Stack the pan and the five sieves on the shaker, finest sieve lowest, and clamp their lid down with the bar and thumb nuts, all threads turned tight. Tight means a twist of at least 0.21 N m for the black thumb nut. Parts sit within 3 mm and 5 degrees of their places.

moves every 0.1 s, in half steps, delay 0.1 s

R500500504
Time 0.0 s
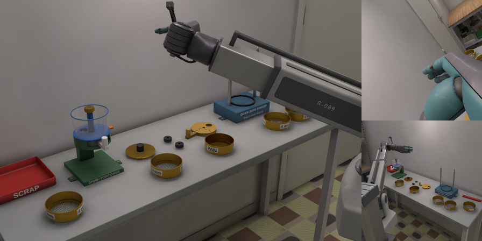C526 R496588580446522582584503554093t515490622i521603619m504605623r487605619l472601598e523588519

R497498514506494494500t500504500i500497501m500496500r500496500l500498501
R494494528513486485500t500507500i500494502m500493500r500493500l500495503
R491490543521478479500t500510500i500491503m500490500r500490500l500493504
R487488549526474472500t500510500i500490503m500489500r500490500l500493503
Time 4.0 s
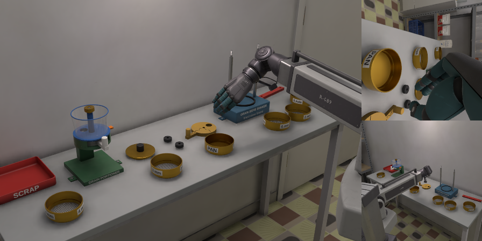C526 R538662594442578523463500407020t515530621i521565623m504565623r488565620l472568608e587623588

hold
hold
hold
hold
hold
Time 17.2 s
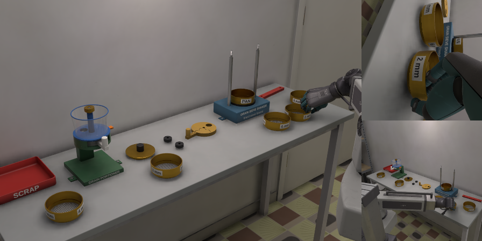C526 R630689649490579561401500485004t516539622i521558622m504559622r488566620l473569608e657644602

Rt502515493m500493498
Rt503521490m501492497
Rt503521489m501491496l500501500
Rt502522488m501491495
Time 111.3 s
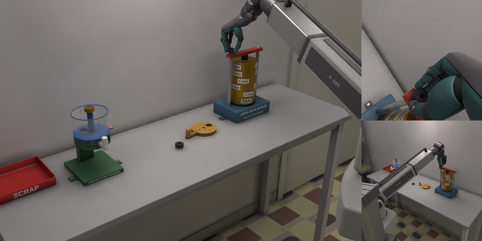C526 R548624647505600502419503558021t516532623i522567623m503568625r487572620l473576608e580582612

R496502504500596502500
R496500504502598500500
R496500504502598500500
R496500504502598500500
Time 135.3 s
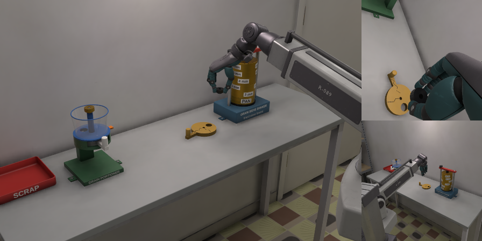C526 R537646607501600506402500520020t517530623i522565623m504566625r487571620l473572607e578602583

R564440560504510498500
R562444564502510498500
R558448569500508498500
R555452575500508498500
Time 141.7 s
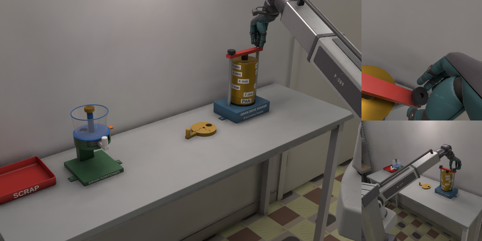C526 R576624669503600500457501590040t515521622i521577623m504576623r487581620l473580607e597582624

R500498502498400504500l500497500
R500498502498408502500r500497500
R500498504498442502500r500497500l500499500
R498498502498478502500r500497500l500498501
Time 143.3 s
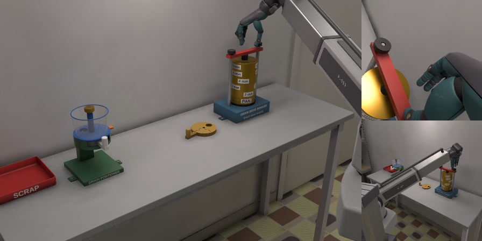C526 R566623670500600499405501531040t520519622i521574623m504574623r487575620l472576607e599581643

R522502533t492501499
R531502518t491496500
R536504502t494492501
R531504486t496489502
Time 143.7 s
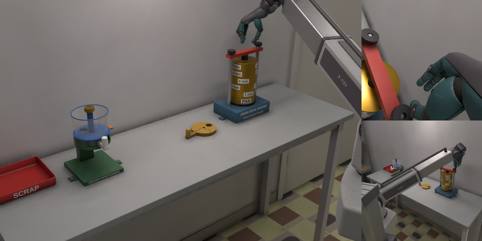C526 R569623676500600499405500531028t514532619i521574623m504574623r487575620l472576607e602580648

R520502475t500487503
R506502468t503488502
R494500466t506492502
R480500473t508497501
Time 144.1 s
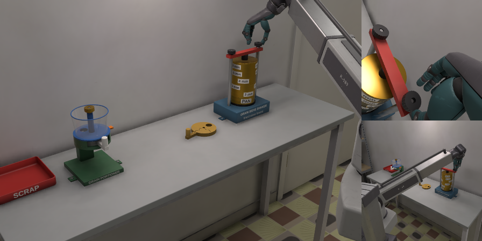C526 R574624672500600500405500531040t507519621i521574623m504574623r487575620l472576607e606581644

R471500484t507501501
R466500498t504504500
R469500512t502506499
R478502525t500507499
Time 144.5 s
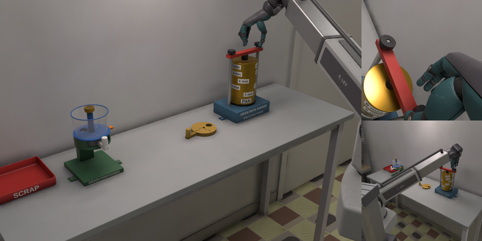C526 R569624668500600500405500531045t517514623i521574623m504574623r487575620l472576607e602581641

R488502535t497509499
R504502538t493508499
R522502533
R533504518t490498500
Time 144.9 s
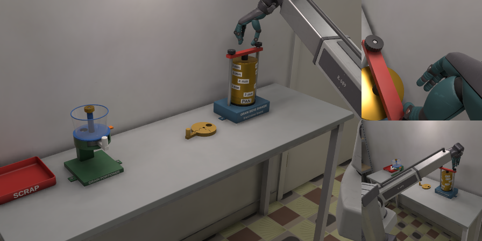C526 R566623674500600499405500531033t523526621i521574623m504574623r487575620l472576607e599581646

R536504502t491493501
R533504486t494488502
R522504475t498485503
R508502467t502486503
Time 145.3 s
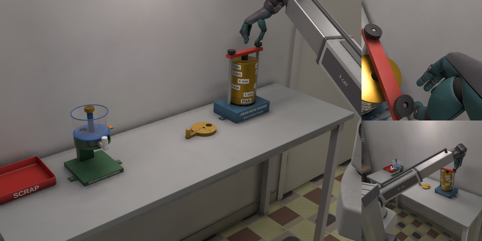C526 R573624675500600500405500531029t509530619i521574623m504574623r487575620l472576607e605581647

R494500468t506491502
R480500473t508497501
R471502484t506500500
R468502498t505503500
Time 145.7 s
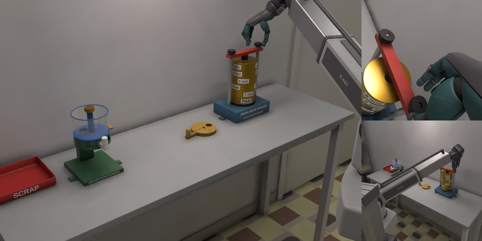C526 R572624669500600500405500531045t512514623i521574623m504574623r487575620l472576607e605581641

R469500512t503506500
R476500526t501507500
R488500535t498508499
R506502536t494508499
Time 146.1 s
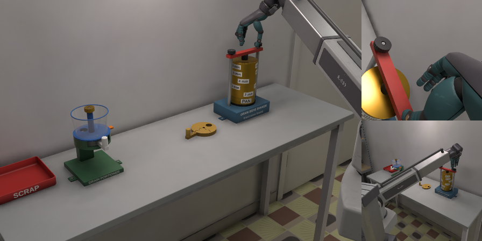C526 R566624670500600499405500531044t522515623i521574623m504574623r487575620l472576607e599581643

R522504533t492504499
R533504518t490498500
R538504502t489493501
R533504486t491487502
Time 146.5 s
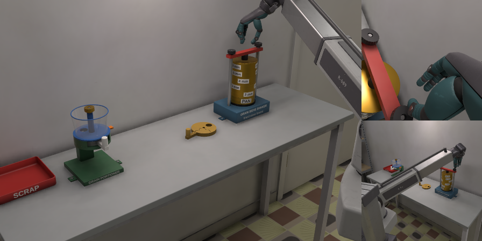C526 R569624676500600500405500531026t519533619i521574623m504574623r487575620l472576607e602581648

R524504474t496483504
R512504471t501483503
R506502472t506489502
R509500481t506496501
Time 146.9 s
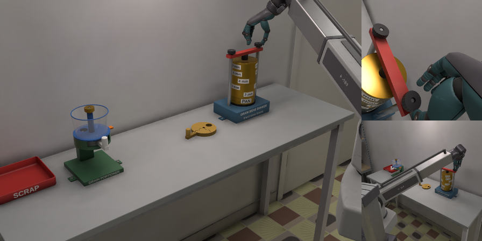C526 R574624672500600500405500531041t508519622i521574623m504574623r487575620l472576607e606582644

R514498493t505503500
R510498499t503506499
hold
Rt501503500
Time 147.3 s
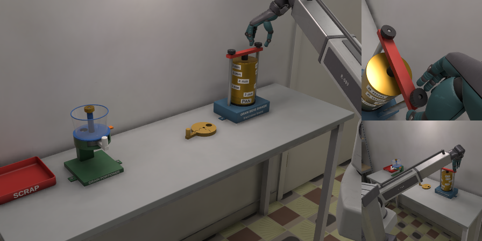C526 R577624670500600500405500531041t514518622i521574623m504574623r487575620l472576607e608582642

hold
hold
R494500492
R485500483
R471500478
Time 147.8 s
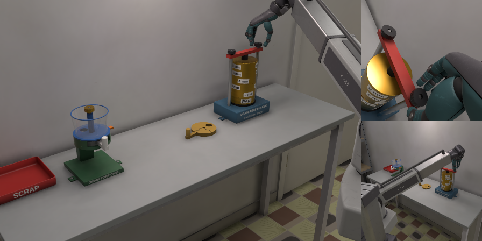C526 R576624669500600500405500531038t515521622i521574623m504574623r487575620l472576607e608582641

R457500483
R450500501
R455500521
R474500536
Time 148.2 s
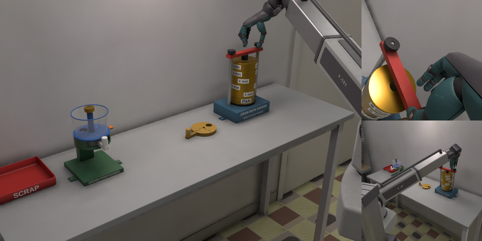C526 R568624666500600500405500531038t515521622i521574623m504574623r487575620l472576607e601582639

R497500542
R516502539
R526502530t495498500
R533504516t493494501
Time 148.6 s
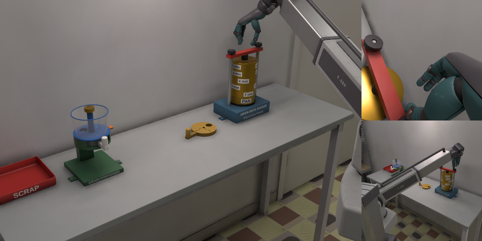C526 R566624674500600499405500531033t520527621i521574623m504574623r487575620l472576607e599581646

R538504502t494490501
R533504484t496486502
R522502473t500485502
R506502468t503488502
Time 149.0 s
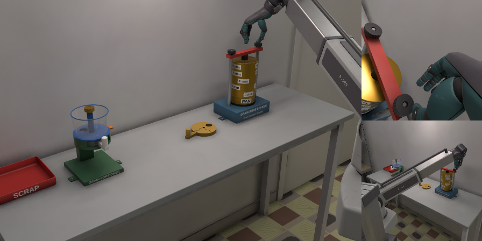C526 R573624675500600500405500531034t510525620i521574623m504574623r487575620l472576607e605581647

R494500466t506494501
R480500475t504501500
R471500484t503505500
R468500498t501506500
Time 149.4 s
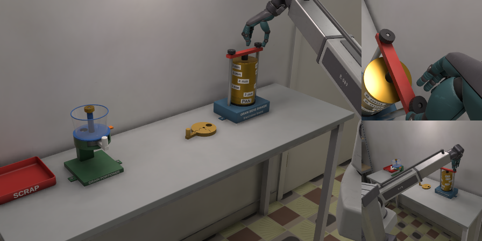C526 R572624669500600500405500531045t514514622i521574623m504574623r487575620l472576607e605582641

R469500512t500508499
R476502526t499508499
R486502535t496509499
R506502538t493507499
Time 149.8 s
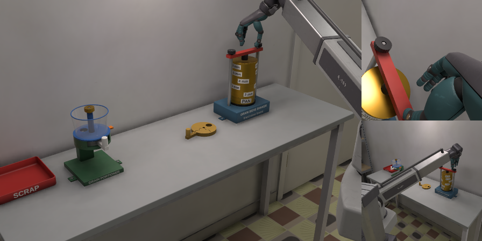C526 R566624670500600499405500531041t521518622i521574623m504574623r487575620l472576607e599581643

R524502533t492502500
R533504516t492497500
R536504502t494493501
R531504486t497489502
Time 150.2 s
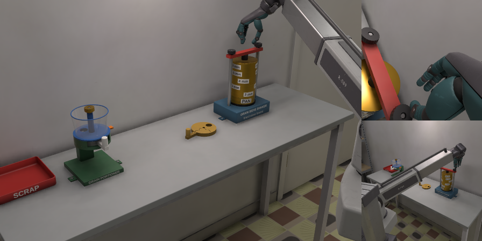C526 R569624676500600500405500531028t514531620i521574623m504574623r487575620l472576607e602581648

R520502475t500487503
R506502468t503488502
R494500468t507492502
R480500473500500500500t509496501
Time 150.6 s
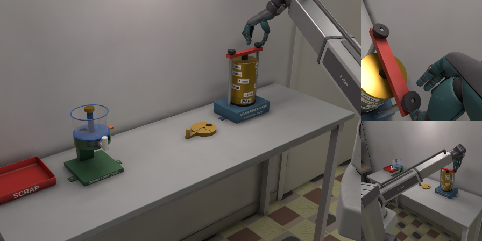C526 R574624672500600500405500531040t507519622i521574623m504574623r487575620l472576607e606582644

R471500482t508501500
R468502496t505504500
R469502512t502505500
R476500526t499506499
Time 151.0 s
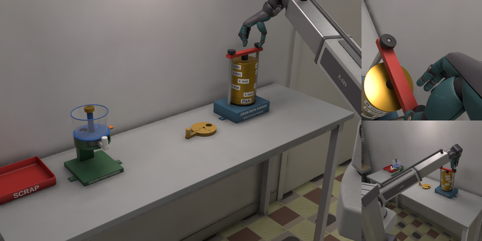C526 R569624668500600500405500531044t517515623i521574623m504574623r487575620l472576607e602582640

R488500535t496507499
R506502536t493506499
R524504533t491502500
R533504518t490497500
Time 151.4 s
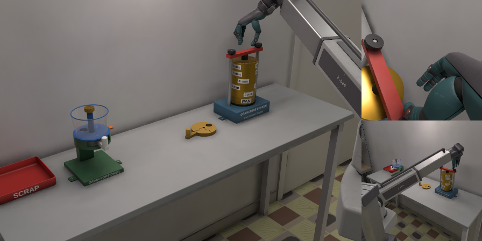C526 R566624674500600500405500531033t522526621i521574623m504574623r487575620l472576607e599581646

R538504502t491492501
R531504484t495488502
R520502473t499486503
R512502471t502488502
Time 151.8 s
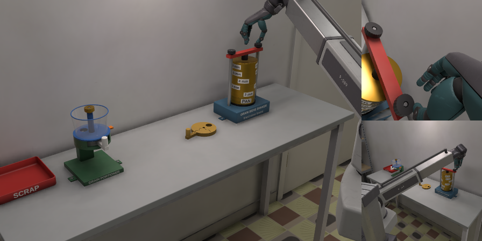C526 R573624675500600500405500531032t509527620i521574623m504574623r487575620l472576607e605582647

R506500474t506493502
R509500483t506499500
R514502493t504504500
hold
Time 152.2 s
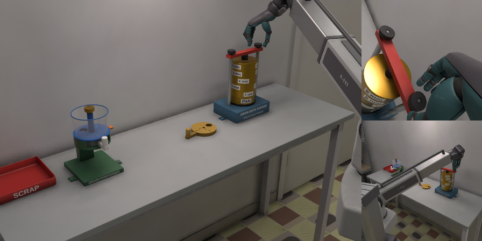C526 R575625670500600500405500531044t513516623i521574623m504574623r487575620l472576607e607582642

hold
hold
R498500500500504500500t500503499i500499500m500499500r500497500l500498500
R500500500500508500500t500506499i500496500m500495500r500494500l500494500
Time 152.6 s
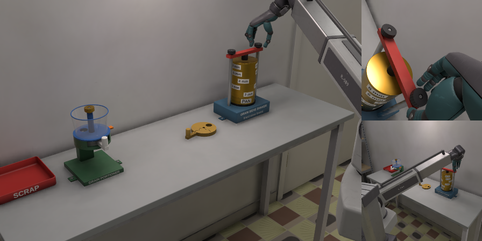C526 R577625670500600500405500531039t515520622i521574623m504574623r487574620l472576607e608582642

R500500500500516500500t500509500i500492500m500492500r500491500l500491500
R498500500500530500500t500510500i500490500m500490500r500494500
R496500500500558500500t500502500i500498500m501500500l500497500
R498500500502582500500t501511496i500495499m500498499r500497500l500498500
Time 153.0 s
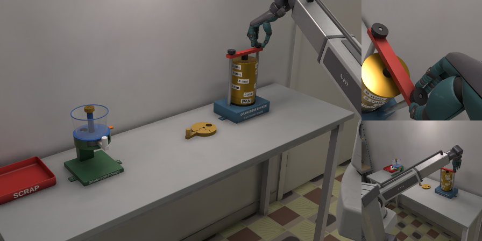C526 R577625670500600499413500549024t514528622i521567623m504567623r487566620l472567608e608582638

R498500500502594500500t503523491i499490497m500494498
R498498502502598500500t504528488i499485496m500490497
R498498502502598500500t504525489i499484496
R498498502502598500500t503527488i499482495m501489496r500498500l500498500
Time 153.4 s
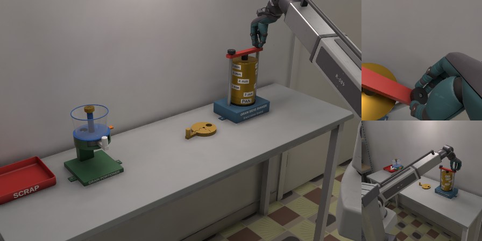C526 R576625670500600499465501594021t516531621i521567623m504567623r487563620l472566608e599583624

R498496502502598500500m501488496l500497500
R498496502502596500500
R500496502502588500500
R500496502500578500500
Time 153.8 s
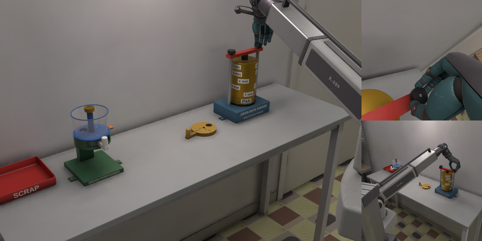C526 R576625670499600500536500593020t515531621i522566623m504567623r487562620l472563608e582583621

R500496500500564498500
R502496500500552498500
R502496500500540500500
R502496498500528500500
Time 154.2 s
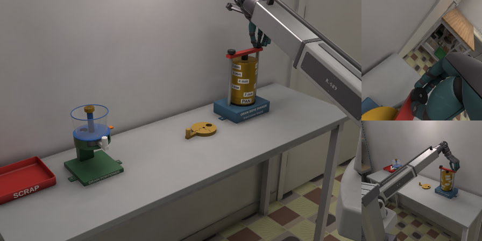C526 R576625670500600500574500568020t513531621i522566623m504568623r487562620l472563608e570583627

R502496498500514500500
Rt508527488
hold
hold
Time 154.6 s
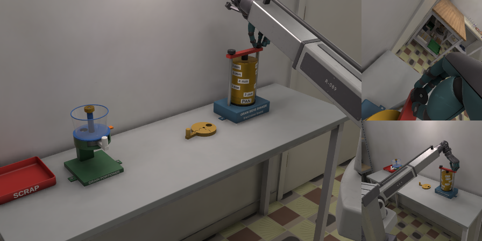C526 R576625671500600501580500560020t512531621i523565623m504568623r487562620l472563608e567583629

Rt504514495i498492498m500494498
Rt499500500i500499500m500501500
Ri500501500r500501500l500501500
Rt500499500m500501500
Ri499500500m500501500r500502500l500502500
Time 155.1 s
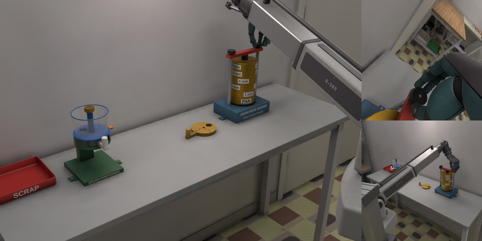C526 R576625670500600501580500560024t511529622i523568623m504569623r487562620l472563608e567582629

Rt500500499i500500499m500502500r500502500l500502500
Rt500496499i500504500m500505500r500505500l500506500
Rt502490500i499509500m500507500r500509500l500511500
Rt503491500i498509500r500510500l500510500
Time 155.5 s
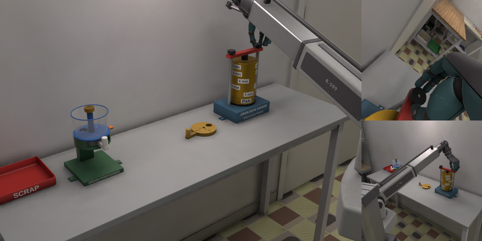C526 R576625670500600500580500560030t512527621i523571623m504572623r487566620l472568608e567582629

Rt503495501i499504500m500502500r500508500l500507500
Ri499500500
Ri500498500m500499500
R500500500
Ri500499500
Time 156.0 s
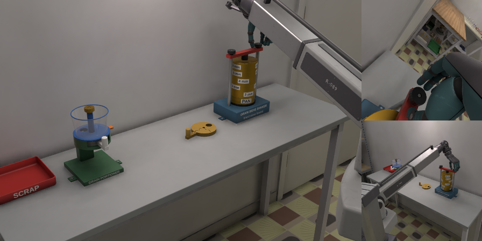C526 R576625670500600500580500561041t515520622i521576623m504576623r487576620l472577607e567582629

hold
hold
R500472496498498498500t500497500i500503500m500503500r500504500l500504499
R503446488498492498500t500493500i500507500m500507500r500507500l500507498
R508452473496480496500t500490500i500510500m500510500r500510500l500509498
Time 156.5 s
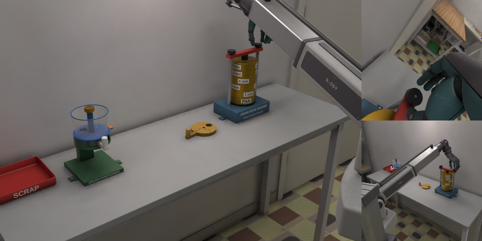C526 R577621669501600500579500562044t515518622i521577623m504577623r487578620l472579607e568580629

R514472459492470493500t500489500i500511500m500511500r500510499l500508498
R515480453491466491500t500492500i500508500r500508499l500507498
R517482451491464491500t500495500r500505500l500505498
R517482451493464490500
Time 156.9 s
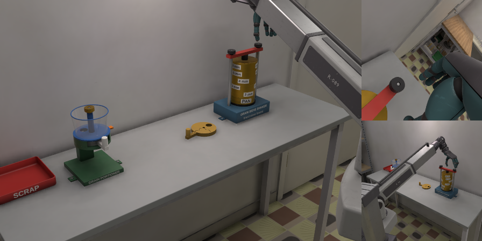C526 R580614660506600495563500578067t515507622i521589623m504589623r487589619l472589604e572574620

R515480451493464488500
R513480451493464488500
R515480453493466488500
R515482453495466488500
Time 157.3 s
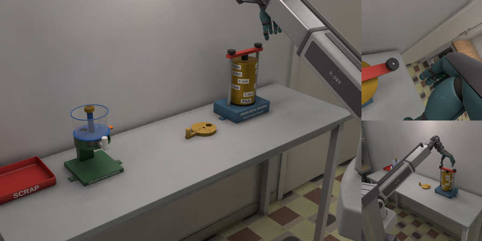C526 R584610649516598493539500592069t515505622i521590623m504589623r487591620l472591604e578571607

R515482453497466490500
R512482461497472490500
R508484471498480492500
R503492486
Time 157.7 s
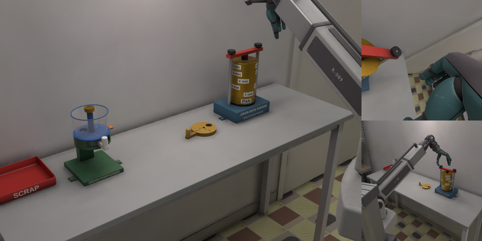C526 R587606640525597496516499599069t515505622i521590623m504589623r487591620l472591604e584569596

hold
hold
R498500502
hold
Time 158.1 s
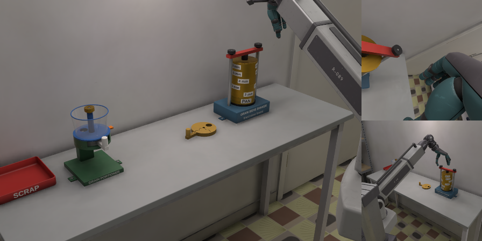C526 R588605639525597497514500599069t515505622i521590623m504589623r487591620l472591604e585568594

R498500502
hold
R498500502
hold
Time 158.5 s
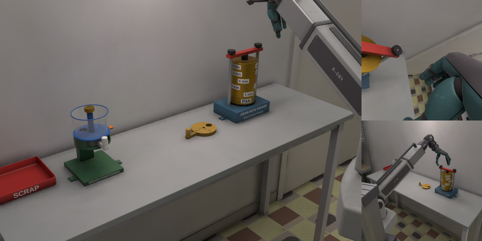C526 R588605639525597497514500599069t515505622i521590623m504589623r487591620l472591604e585568594

hold
hold
hold
hold
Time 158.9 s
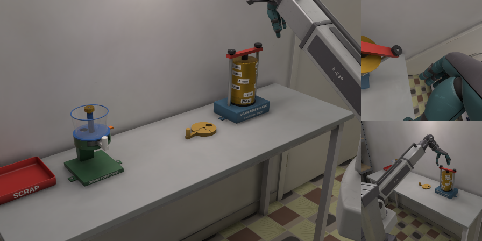C526 R588605639525597496514500599069t515505622i521590623m504589623r487591620l472591604e585568594

done
